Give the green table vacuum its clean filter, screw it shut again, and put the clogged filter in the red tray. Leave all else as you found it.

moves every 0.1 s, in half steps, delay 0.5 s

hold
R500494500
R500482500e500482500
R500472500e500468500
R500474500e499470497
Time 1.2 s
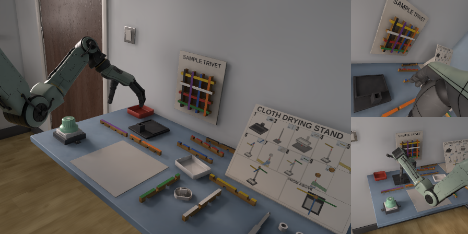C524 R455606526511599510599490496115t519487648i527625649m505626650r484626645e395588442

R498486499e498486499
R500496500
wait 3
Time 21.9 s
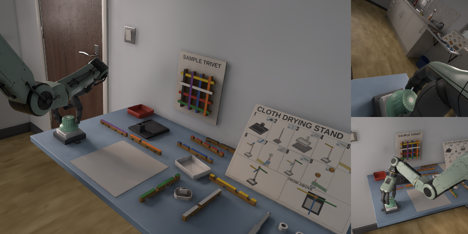C524 R395632522499600500400499501059t520517648i531595650m508595650r487549572e398579445

R499500497500586500500
R500500500500582500500
R499500502500580500500
R500500500501576498500
R500500500501570498500
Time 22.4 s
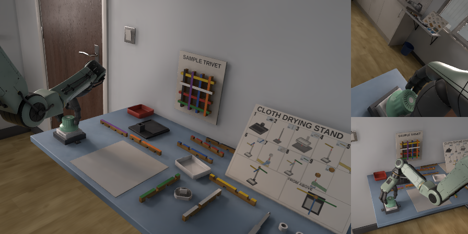C524 R395632522500600500413500549059t520517649i531595650m508595650r487548579e394587432

R500500500503568499500
R500500500503564499500
R498500499501562498500
R498500499500560500500
R500500500500560500500
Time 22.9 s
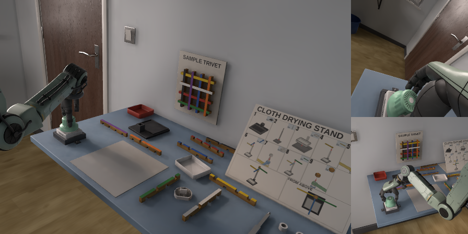C524 R395632522499600499469501595059t520517649i531595650m508595650r487548579e386594415

R500500500499562497500
R499500502499562497500
R499500502498564499500
R500500500498566499500
R500500500498570499500
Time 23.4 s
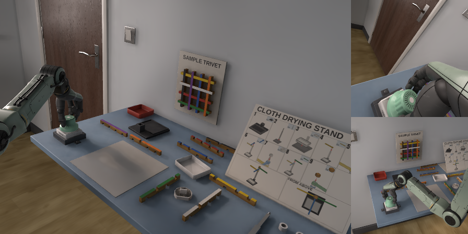C524 R395632522498600500528500596059t520517649i531595650m508595650r487548579e381596408

R500500500498574499500
R500500500498576499500
R499500502498578499500t500502500i500498500m500498500
R499500502497576501500t500505500i500495500m500495500
R500500500496564500500i500495500m500495500
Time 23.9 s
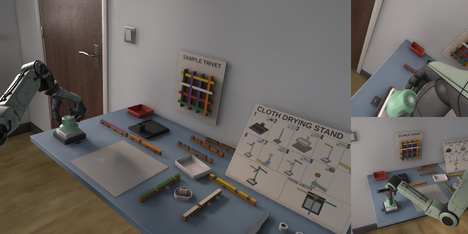C524 R395632522499600501579500561059t520517649i531595650m508595650r487548579e378594415

R500498500496536500500t500505500i500495500m500495500
Rt500504500i500494500m500495500
Rt500499500i500494500m500499500
R498500499500496500500t501508498i500496499m500496498
R498500499500480500500t502522496i499492498m500491497r500500497
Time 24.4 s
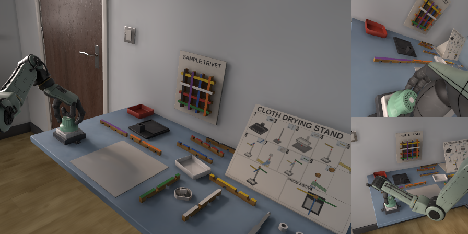C524 R395632522500600501600501495051t520521649i531591650m508591650r487548579e374588433

R500500500500458500500t503533491i498486496m500486495r500500496
R500500500500438500500t502533491i498484496m500485495
R500500500500424500500t502533491i498483496m500483495r500500497
R501498498502420501500r500500497
R501498498502424501500r500500497
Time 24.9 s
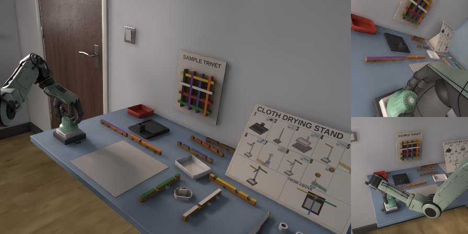C524 R395632522500600500600500497046t520523649i531588650m508588650r487548579e374588434

R500500500503428499500r500501497
R500500500503432499500r500501497
R500498500502436501500
R502498501502438501500r500501497
R502500501502440501500
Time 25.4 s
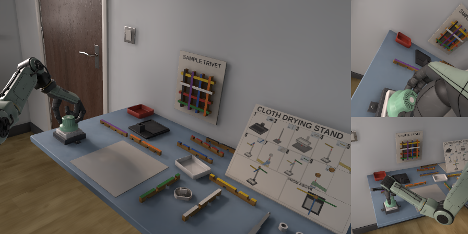C524 R395632522499600499579501561045t520524649i531587650m508588650r487549573e378594416

R502500501502440501500
R500498500502440501500r500502499
R500498500502440501500
R501498503502438501500
R501500503499438502500
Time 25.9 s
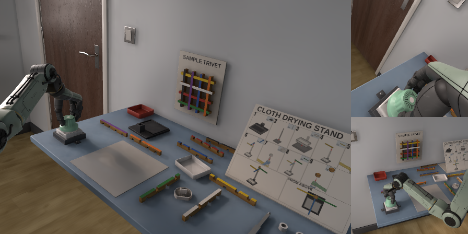C524 R395632522500600500529500596045t520524649i531587650m508588650r487550569e381596408

R499500502499434502500
R499498502500430500500
R499498502499428502500
R499498502499424502500
R499498502499418502500
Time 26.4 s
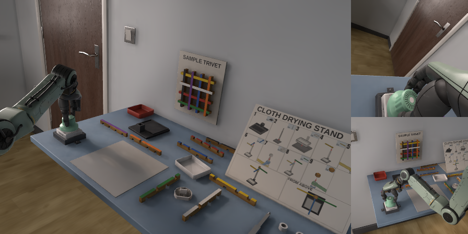C524 R395632521500600500471500596045t520524649i531587650m508588650r487552567e385594413

R499500502499414502500
R499498502499410502500
R499498502499422502500t500521496i499490498m500490497
R499498502499452502500t500504500i500498500m500498500
R498498499497478501500t499500500i500501500m500501500
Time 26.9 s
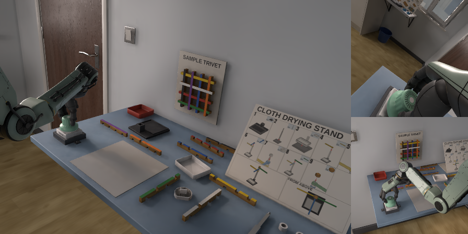C524 R395632522500600500416500554045t521524649i531587650m508588650r487552568e393588430

R498500499497492501500t499500500
Rt499500500i500501500m500501500
Rm500501500
Rt499497500i499504500m500504500
Rt499495499i499506500m500506500r500498505
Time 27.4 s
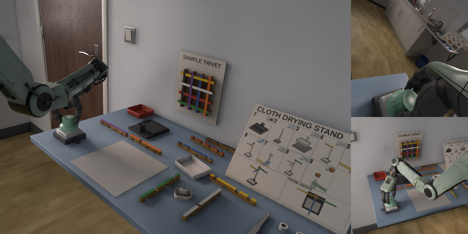C524 R395632522500600501400500500048t522522649i531588650m508588650r487552568e398580445

Rt498495499m500504500r500499506
Rt499499500i500502500r500499506
R500500500500514500500r500499506
R500500500500550500500r500498505
R501500498500578500500r500498504
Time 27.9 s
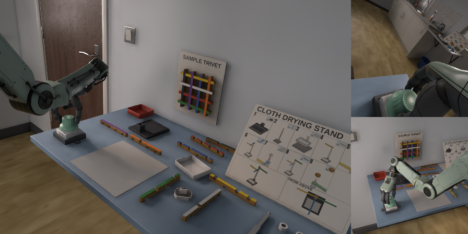C524 R395632522499600500400499499056t521518649i531593650m508593650r487551569e398579446

R501498498500586500500
R501500498500586500500
R498502499500584500500r500500501
R497500501501580498500
R500500500501576498500
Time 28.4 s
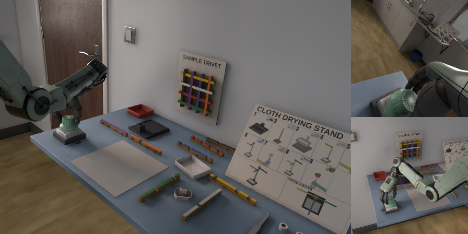C524 R395632522499600500405500532059t520517649i531595650m508595650r487549578e396585437

R501500498503572499500
R500500500503568499500
R500500500501566498500
R500500500501562498500
R499500502501560498500
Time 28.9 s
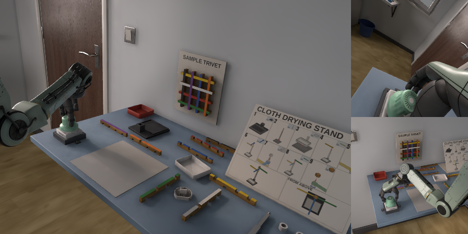C524 R395632522499600499455501589059t520517649i531595650m508595650r487548580e387593417

R500500500500562500500
R500498500500562500500
R499500502499562497500
R499500502499564497500
R499500502498566499500
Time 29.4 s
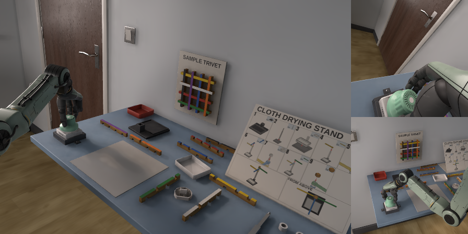C524 R395632522499600500515500599059t520517649i531595650m508595650r487548580e382595409

R500500500498566499500
R500500500498570499500
R500500500498576499500
R500500500498578499500t500502500i500498500m500498500
R499500502497576501500t500505500i500495500m500495500
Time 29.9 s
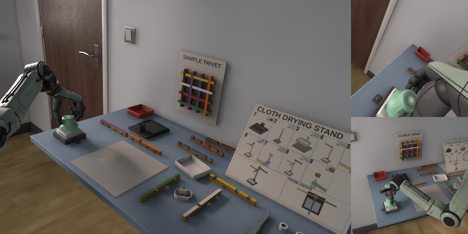C524 R395632522499600501570500572059t520517649i531595650m508595650r487548580e379595413

R499500502497568501500i500495500m500495500
R500498500496540500500t500505500i500495500m500495500
Rt500504500i500495500m500499500
Rt500501500i500499500
R498498499500496500500t501512498i499495499m500493498r500500498
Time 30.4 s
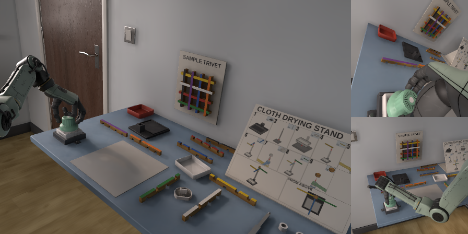C524 R395632522499600502600501508054t520519649i531593650m508592650r487548580e375589430

R500500500500480500500t502525494i499489497m499487496r500500496
R500500500500460500500t503534491i498484496m499483495
R500500500500440500500t502532491r500500496
R500498500502424501500t502533491i499483497m500483495r500500497
R501498498502420501500r500500497
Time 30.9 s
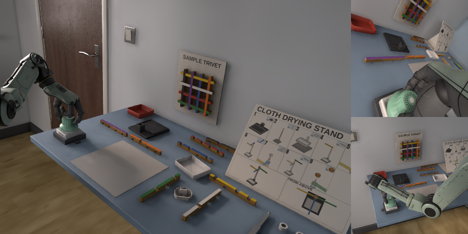C524 R395632522500600500600500492048t520522649i531589650m508590650r487548579e374587435

R501500498502424501500r500501497
R500500500503428499500
R500500500503432499500r500501497
R500500500502436501500
R502500501502438501500r500501497
